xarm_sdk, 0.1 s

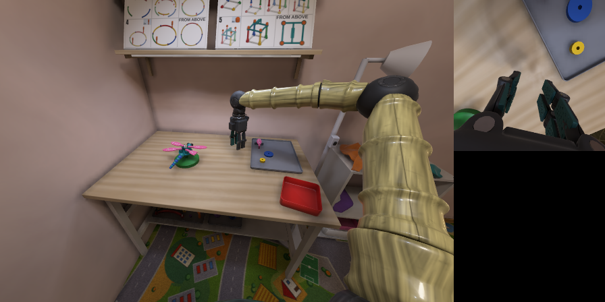R 791 -317 112, -1 0 -100, -97 -24 1, 44. Base. Head -19 33. Camera 134 -30 532, 79 -27 -55, -32 -95 0
arm.set_servo_cartesian([791.2, -317.0, 111.6, 179.4, 0.0, -76.2])
arm.set_gripper_position(337)
base.move(0.0, 0.0, 0.0)
head.move(-18.9, 33.2)

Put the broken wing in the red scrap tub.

arm.set_servo_cartesian([794.7, -277.4, 118.2, 179.7, 0.4, -52.2])
head.move(-18.8, 33.2)
